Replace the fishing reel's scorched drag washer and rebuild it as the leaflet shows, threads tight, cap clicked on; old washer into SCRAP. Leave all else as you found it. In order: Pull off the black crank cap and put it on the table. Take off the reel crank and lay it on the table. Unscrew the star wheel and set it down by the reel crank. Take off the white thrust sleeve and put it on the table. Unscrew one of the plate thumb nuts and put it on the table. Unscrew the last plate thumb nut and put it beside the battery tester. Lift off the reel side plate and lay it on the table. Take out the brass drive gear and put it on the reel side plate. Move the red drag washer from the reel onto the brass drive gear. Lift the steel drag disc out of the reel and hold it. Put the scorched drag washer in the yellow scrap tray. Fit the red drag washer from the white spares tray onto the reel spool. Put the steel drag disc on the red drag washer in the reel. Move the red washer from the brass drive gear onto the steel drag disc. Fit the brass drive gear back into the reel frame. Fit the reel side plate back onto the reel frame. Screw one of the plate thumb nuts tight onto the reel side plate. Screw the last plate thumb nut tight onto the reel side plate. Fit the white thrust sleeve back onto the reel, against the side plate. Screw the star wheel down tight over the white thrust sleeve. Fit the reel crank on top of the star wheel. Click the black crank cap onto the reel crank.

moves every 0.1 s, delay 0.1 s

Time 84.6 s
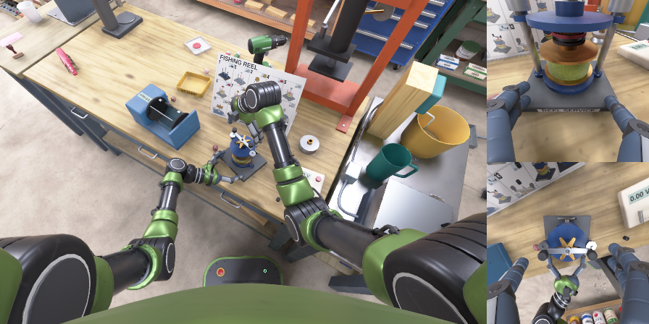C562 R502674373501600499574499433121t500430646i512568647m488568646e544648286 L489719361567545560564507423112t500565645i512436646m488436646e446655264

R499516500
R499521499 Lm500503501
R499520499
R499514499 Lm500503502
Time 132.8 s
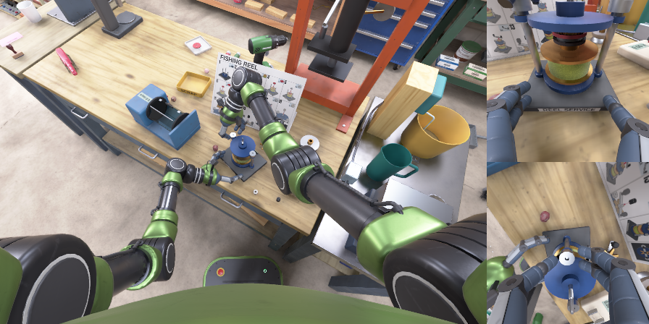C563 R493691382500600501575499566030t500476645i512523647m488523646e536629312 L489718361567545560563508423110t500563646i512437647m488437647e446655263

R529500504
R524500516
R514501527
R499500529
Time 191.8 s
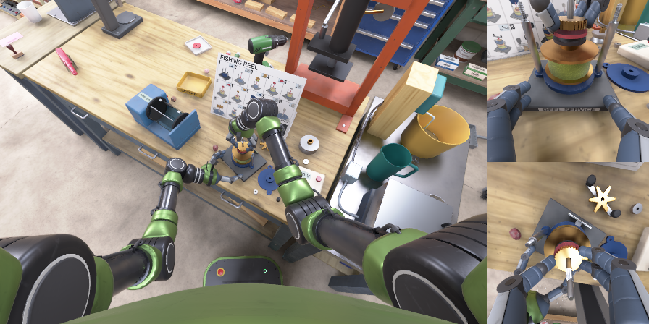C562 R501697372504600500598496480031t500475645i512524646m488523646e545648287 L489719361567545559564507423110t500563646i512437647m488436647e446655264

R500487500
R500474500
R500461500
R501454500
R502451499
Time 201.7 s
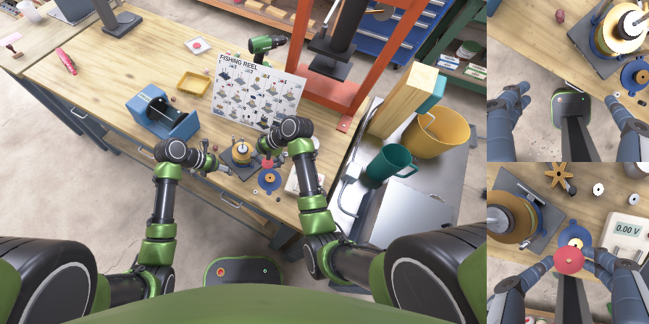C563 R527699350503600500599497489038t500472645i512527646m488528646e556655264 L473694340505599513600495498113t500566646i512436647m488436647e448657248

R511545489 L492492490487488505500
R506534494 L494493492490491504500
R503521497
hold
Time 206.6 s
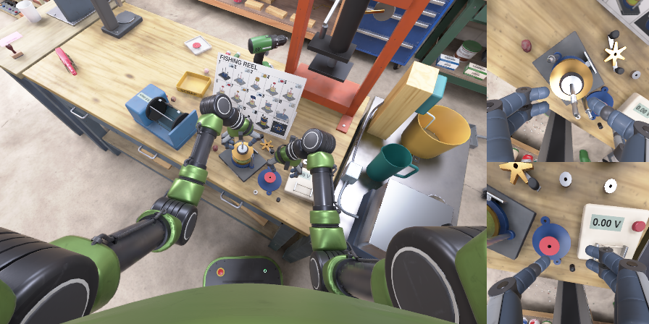C563 R543698345500600500597500478053t500464645i512534646m488534646e558656255 L500693370501600500600499506045t500532631i512470631m488470631e459647286

R528478493500506500500 Lt500498498i500502499m500502499
R516486495 Lt500497500i500503500m500503500
Lt500497499i500502499m500502499
Lt500492497i500505498m500505498
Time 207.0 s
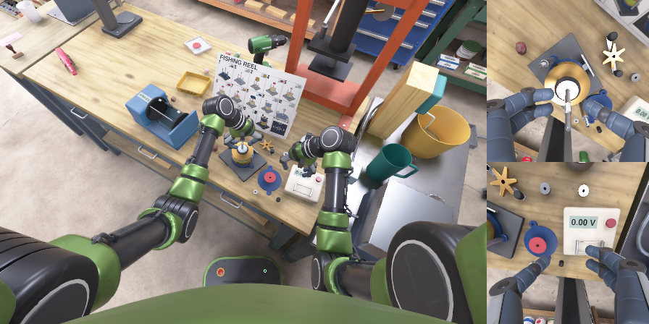C563 R551692343500600500596500473053t500464646i512534646m488534646e558656255 L501695371502600500600498506036t500527629i512475631m488475631e459647286

R501499499 Lt500499500i500501500m500501500
Lt500496499i500503500m500503500
Lt500502502i500499501m500499501
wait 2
Lt500501500
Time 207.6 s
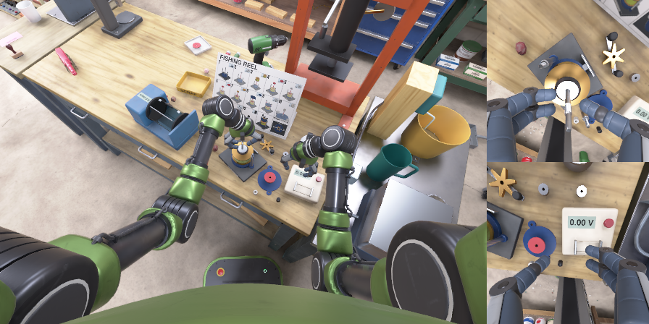C563 R551692343500600500596500473053t500464646i512534646m488534646e558656255 L501695370502600500600498506032t500525629i512476630m488476630e459647286

L499499499
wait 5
L499508499
L499517500
L499522500
L499520500
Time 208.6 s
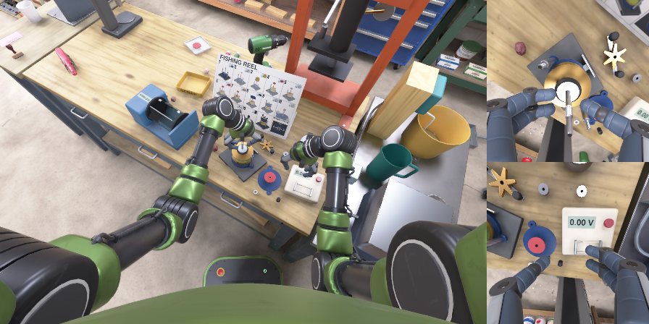C563 R551692343500600500596500473053t500464646i512534646m488534646e558656255 L501698371502600500600498506032t500525629i512476630m488476630e459647286

L499513499
hold
hold
L500500499500500500500
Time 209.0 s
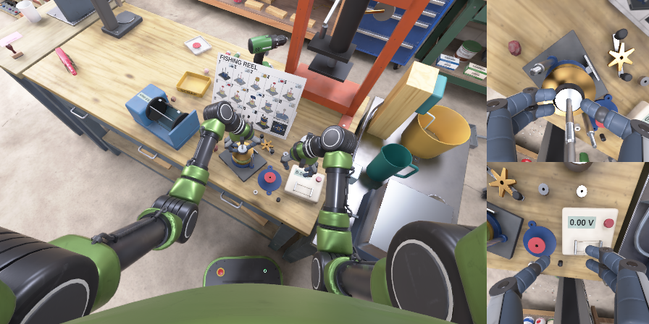C563 R551692343500600500596500473053t500464646i512534646m488534646e558656255 L501702371502600500600498506032t500525629i512476630m488476630e459647286

hold
hold
Rt500498500i500502501m500502501 L500500499t500496500i500504500m500504500
Lt500492500i500507500m500507500
Ri500502500m500502500 Lt500498499i500501499m500501499
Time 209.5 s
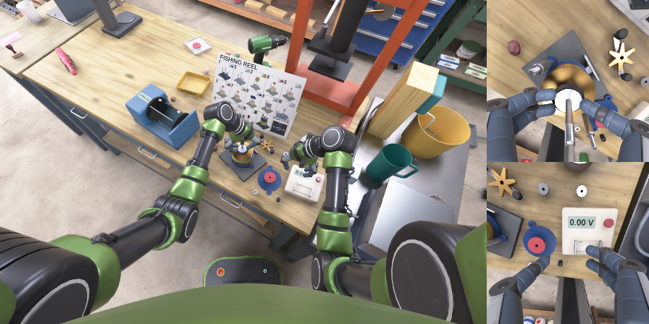C563 R551692343500600500596500473055t500463646i512535647m488535647e558656255 L501703371502600500600498506029t500523629i512478630m488478630e459647286

L499500499t500499498i500501499m500500499
Lt500496498i500504499m500503499
Lt500495499i500505499m500504499
L499499499t500495499m500505499
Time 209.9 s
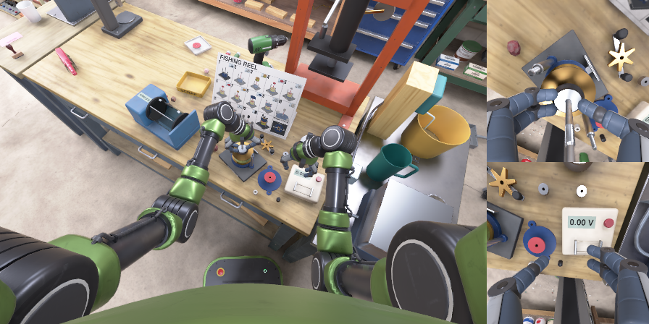C563 R551692343500600500596500473057t500462646i512537647m488537646e558656255 L501703371502600500600498506025t500521628i512479631m488479630e459647286

Lt500495498i500505498
L499499499
Lt500494497i500506498m500505498
L500498499t500493497
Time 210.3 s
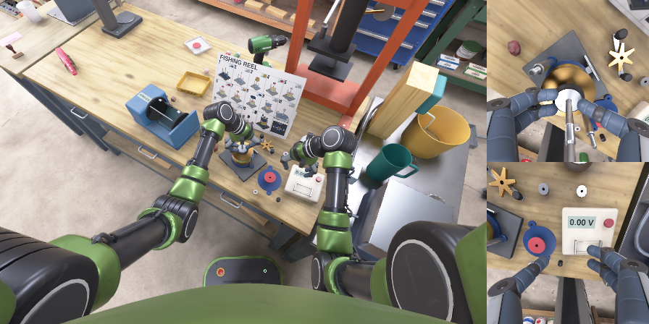C563 R551692343500600500596500473057t500462646i512537647m488537646e558656255 L501702371502600500600498506025t500521628i512479631m488479630e459647286

L500497499
L500491499t500492496i500507497m500506497
R498498500 L500483499
R490493504500499500500 L500472499
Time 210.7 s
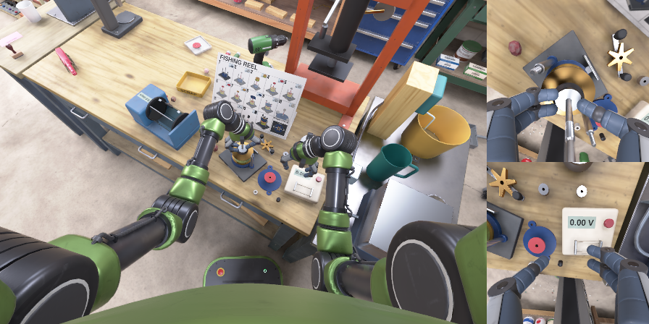C563 R551692343500600500596500473057t500462646i512537647m488537646e558656255 L501700371502600500600498506024t500521628i512480631m488479630e459647286

R479487511500498500500 L499462498
R465480518500497500500 L499454499
R454474524500496499500 L499450499
R446470528500496499500 L497448501500499500500
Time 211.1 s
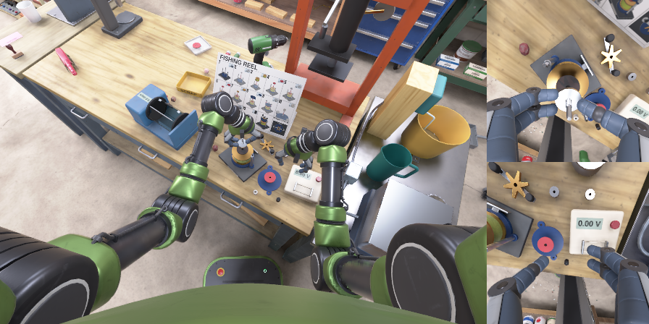C563 R544688347501600500597499475057t500462646i512537647m488537646e558656259 L501690371502600500600498506024t500521628i512480631m488479630e459646287

R443467530500496499500 L491450503500498500500
R441468531500495500500 L476456510499495500500
R440469531500495500500 L459464519499493500500
R439476532500495500500 L445474526499491501500
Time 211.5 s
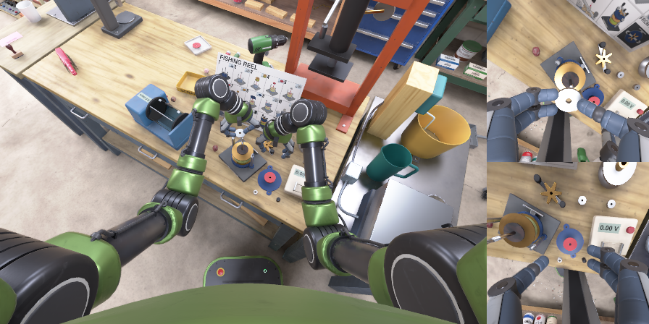C563 R525678358502600499598498480057t500462646i512537647m488537646e553653275 L495674374502600500599498510024t500521628i512480631m488479630e458644291

R438486532500495499500 L438482530500491501500
R442507530500495499500 L435488531500491501500
R450526525500495499500 L434492531500490501500
R465541517501496500500 L433494532500490501500
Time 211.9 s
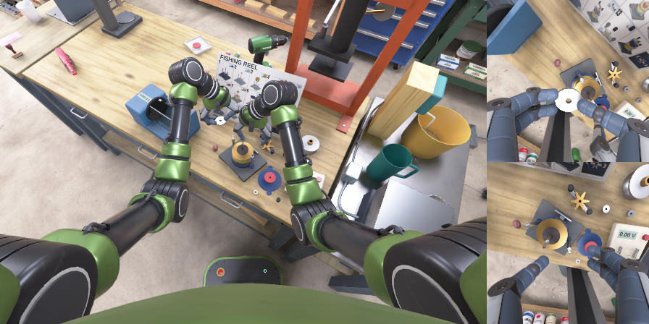C563 R507677367504600499599496485057t500462646i512537647m488537646e547648287 L476669383501600500598499520024t500521628i512480631m488479630e452641297

R479548510501496500500 L435495531500490501500
R490545504 L439495529500491501500
R497536501 L445495526500492501500
R500523499 L456496521500493501500
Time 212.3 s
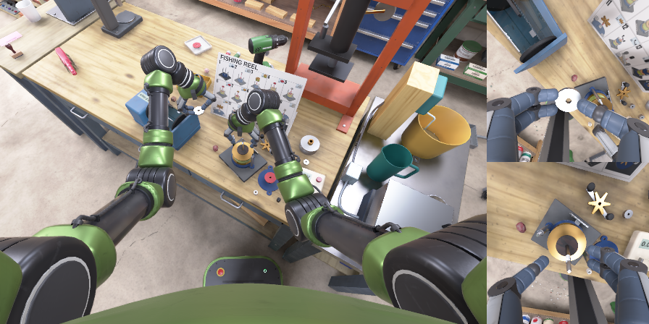C563 R501691370504600499599496489057t500462646i512537647m488537646e545647288 L456668392501600499595500530024t500521628i512480631m488479630e444636304

L467496516
L480497509
R501501499
L497498500501499500500
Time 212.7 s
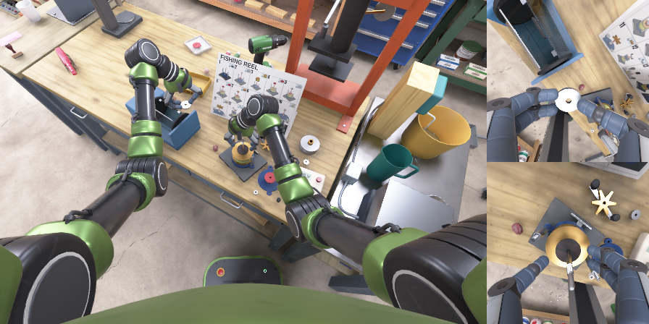C563 R501694370504600499599496489057t500462646i512537647m488537646e545648287 L448667397500600499594500534024t500521628i512480631m488479630e441633307

hold
hold
hold
hold
hold
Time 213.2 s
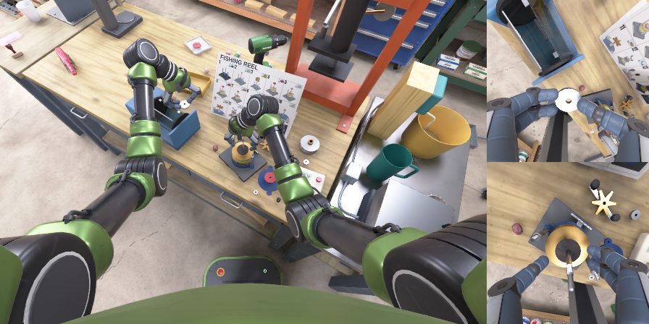C563 R501694370504600500599496489057t500462646i512537647m488537646e545647287 L447667397500600500594500534024t500521628i512480631m488479630e441633307

L501499499
L502499499
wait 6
R501508498
R501516498
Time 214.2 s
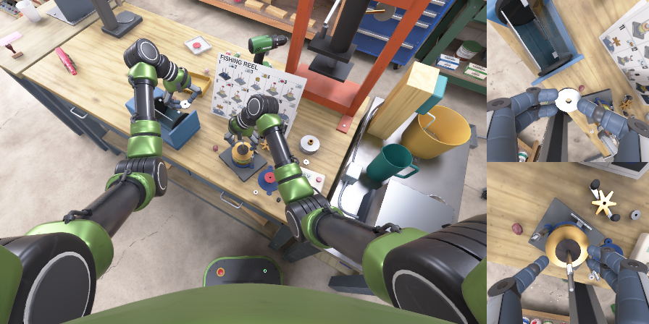C563 R501695370504600500599496489057t500462646i512537647m488537646e545648287 L448667397500600500594500534024t500521628i512480631m488479630e441633307

R501521498
R501519498
R501513499
hold
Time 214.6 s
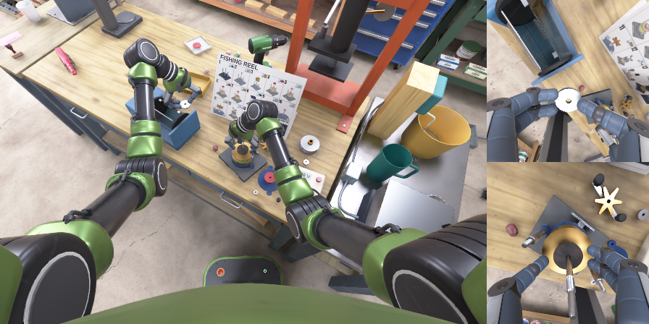C563 R501701370504600499599496489057t500462646i512537647m488537646e545648286 L448667397500600500594500534024t500521628i512480631m488479630e441633307

hold
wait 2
Rt500508500i500492500m500492500
Rt500512500i500488500m500488500
Rt500505500i500496500m500496500
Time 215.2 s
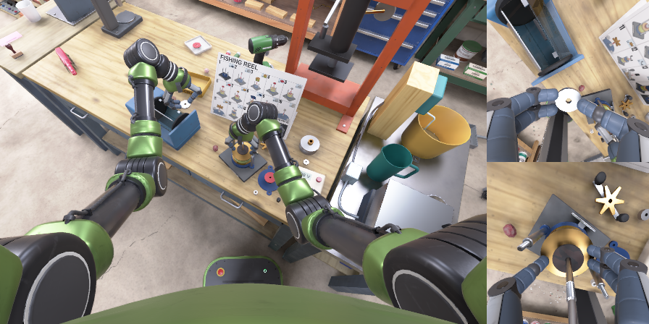C563 R501702370504600499599496489055t500464646i512535647m488535646e545648286 L448667397500600500594500534024t500521628i512480631m488479630e441633307

Rt500505498i500496499m500496499
Rt500510497i500493498m500493498
Rt500515495i500488497m500488497
hold
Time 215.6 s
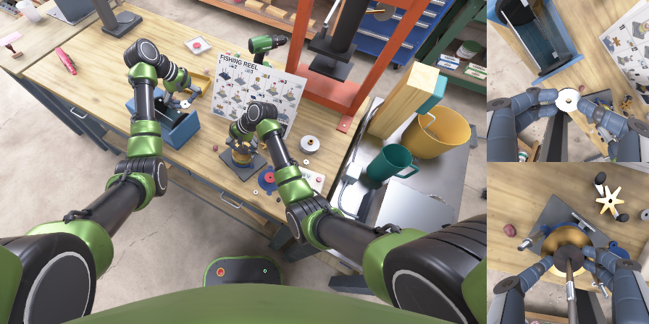C563 R501702370504600500599496489040t500471645i512529646m488528646e545648286 L448667397500600500594500534024t500521628i512480631m488479630e441633307

Rt500514497i500488498m500489498
hold
hold
R501496498i500488497
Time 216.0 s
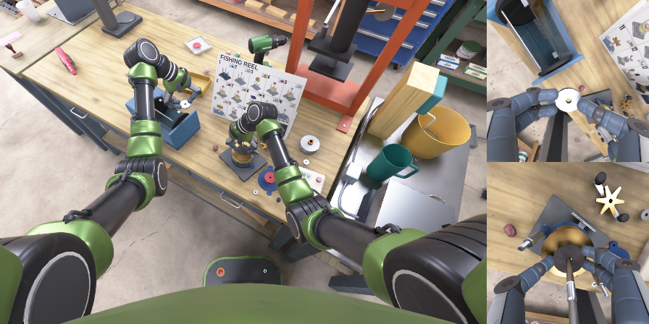C563 R501702370504600500599496489039t500472645i512528646m488528646e545648286 L448667397500600500594500534024t500521628i512480631m488479630e441633307

R501489498
R501478499
R501466499
R501457499
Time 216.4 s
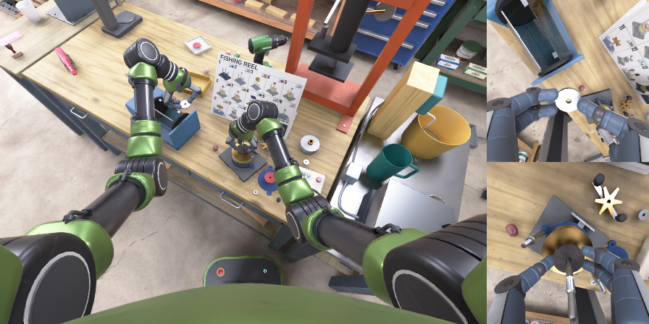C563 R501698370504600500599496489038t500472645i512528646m488527646e545648286 L448667397500600500594500534024t500521628i512480631m488479630e441633307

R500451498
R502448497
R504448496500501500500
R515452490500504500500
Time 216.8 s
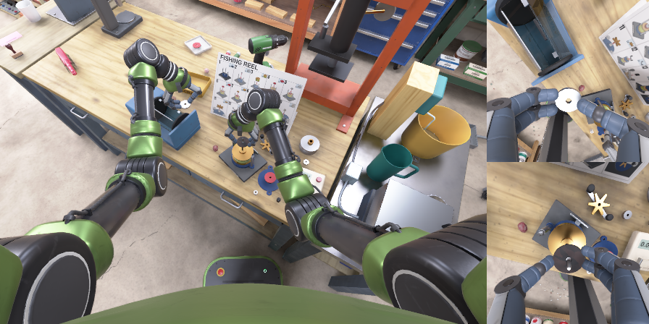C563 R501683370503600500599497489038t500472645i512528646m488527646e545647288 L448667397500600500594500534024t500521628i512480631m488479630e441633307

R532461480500508501500
R547471470500512501500
R558480463499515501500
R563487460499516500500
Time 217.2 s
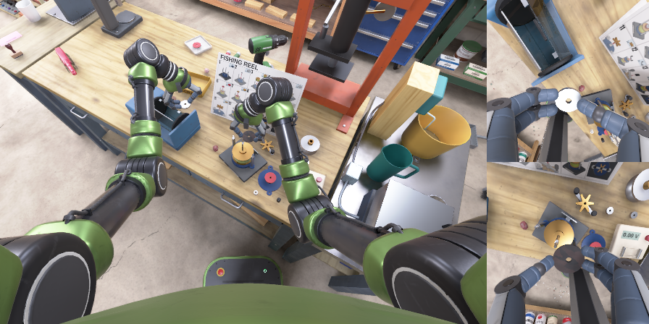C563 R511671364502600500598498480038t500472645i512528646m488527646e550650282 L448667397500600500594500534024t500521628i512480631m488479630e441633307

R565492459499518500500
R565495459500519500500
R564496459500520500500
R564497458500522500500
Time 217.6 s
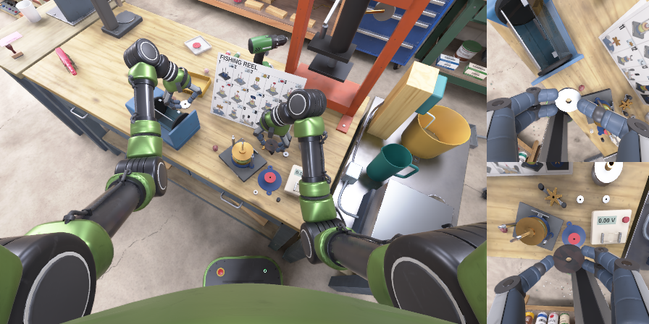C563 R531668353501600499592498462038t500472645i512528646m488527646e556654269 L448667397500600500594500534024t500521628i512480631m488479630e440633307

R565497458500523500500 Li500505498m500507497
R564498458500524500500
R563498459500525500500
R559498462500525500500
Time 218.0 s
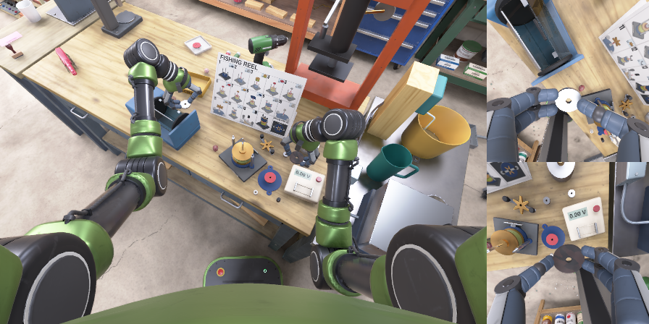C563 R551668340500600500580499440038t500472645i512528646m488527646e559656254 L448667397500600500594500534024t500521628i512480631m488479630e441633307

R554498465500523500500
R545499471500520500500
R535499478500516500500
R523499485500511499500
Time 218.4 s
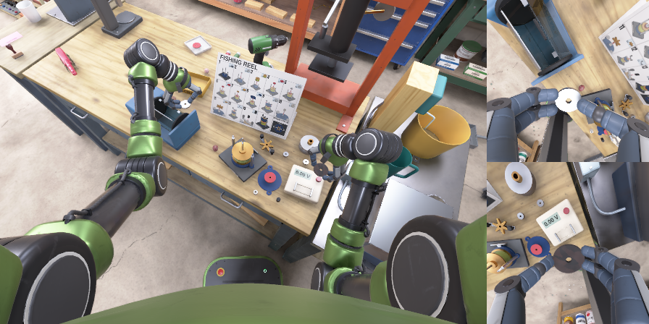C563 R567667330499600500563500423038t500472645i512528646m488527646e557657246 L448667397500600500594500534024t500521628i512480631m488479630e440633308

R513499491
hold
hold
hold
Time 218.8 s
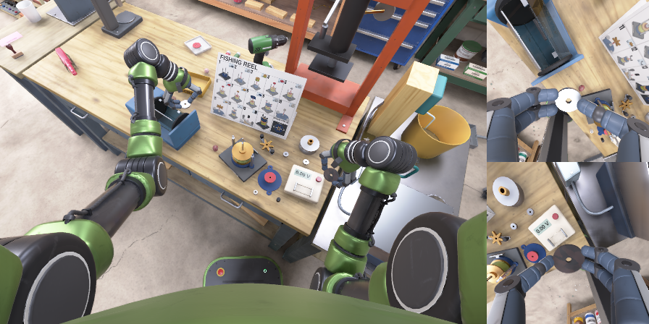C563 R572667328500600500558500418038t500472645i512528646m488527646e556656244 L448667397500600500594500534024t500521628i512480631m488479630e440633308

hold
hold
B503504503
B509511509
B516519517
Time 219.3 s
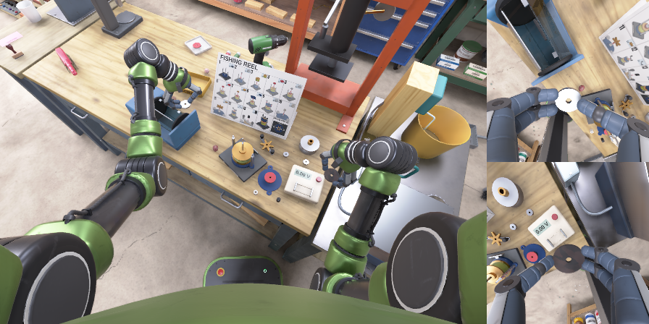C563 R572667328500600500558500418038t500472645i512528646m488527646e556656245 L447667397500600500594500534024t500521628i512480631m488479630e440633308

B522526523
B527533529
B532540534
B536546539
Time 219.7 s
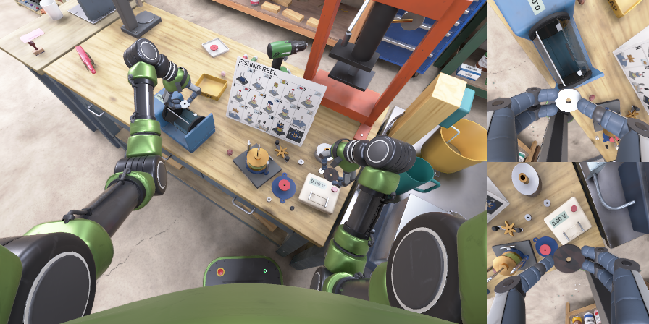C563 R571667328500600500558500418038t500472645i512528646m488527646e552657247 L447667398500600500594500534024t500521628i512480631m488479630e435633309

B539550543
B541552546
R499499498 B542554547
B543555547
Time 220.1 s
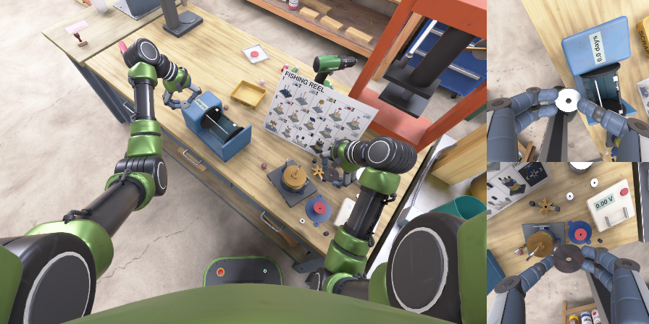C563 R572667328500600500558500418038t500472645i512528646m488527646e556656244 L447667397500600500594500534024t500521628i512480631m488479630e440633308

B542554547
B541552545
B539549543
B536545539
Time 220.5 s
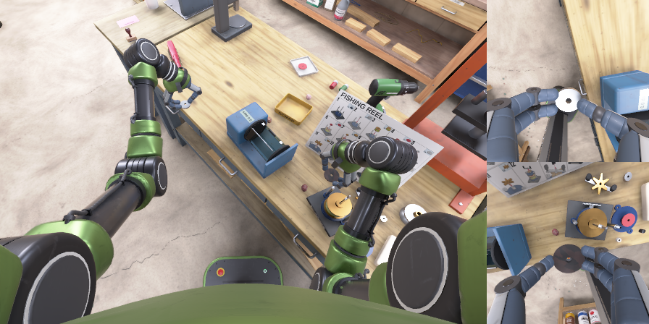C563 R572667327500600499558499418038t500472645i512528646m488527646e554656246 L448667397500600500594500534024t500521628i512480631m488479630e437633308

B532540535
B527534529
B522527523
B516519517
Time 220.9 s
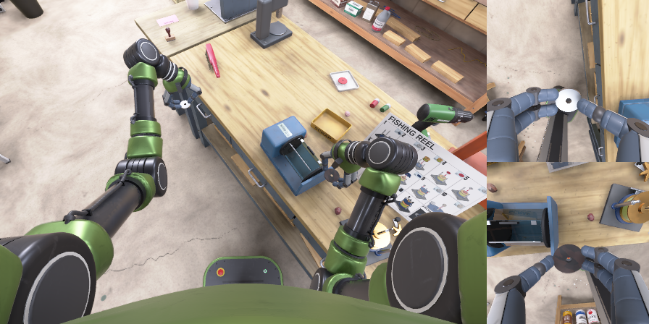C563 R572667327501600499558499418038t500472645i512528646m488527646e557656243 L448667396501600500594499534024t500521628i512480631m488479630e442633306

B509511511
B504504505
B504500503
B510500506
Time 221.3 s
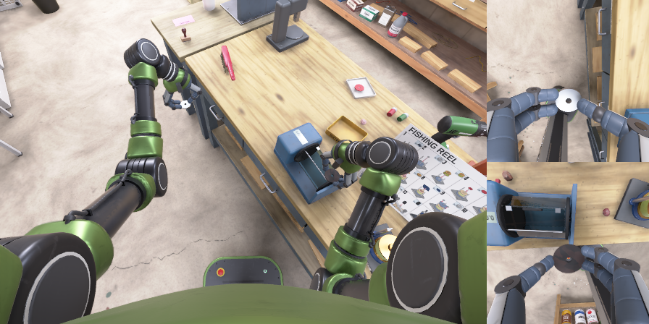C563 R573667327501600499558499418038t500472645i512528646m488527646e558656243 L449667396501600500594499534024t500521628i512480631m488479630e442633306

B518502511
B525503516
B531504520
B537505524
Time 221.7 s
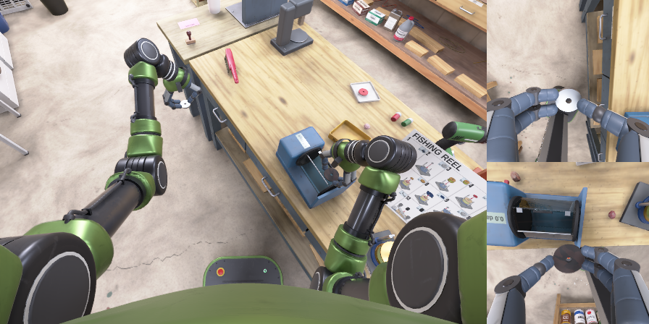C562 R572667329500600500558500418038t500472645i512528646m488527646e555657249 L447667398500600500594500534024t500521628i512480631m488479630e439633311

B542506527
B546506529
B550507532
B553507534
